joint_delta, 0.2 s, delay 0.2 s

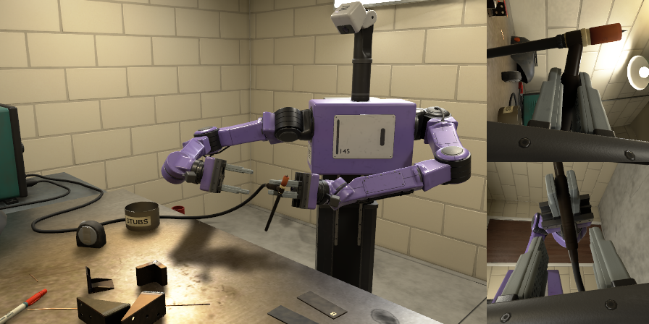R joints 133 107 44 99 132 95 -46, 417 -378 157, 24 96 -13, 25 -19 -95, 45. L joints 76 -3 79 83 136 -42 43, 480 -301 158, 46 -86 22, -24 11 96, 17. Torso joints 750. Camera 1591 -329 479, -97 -5 -22, -5 100 -1

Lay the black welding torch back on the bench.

R485508489586545361552500 L501501500502503501498483
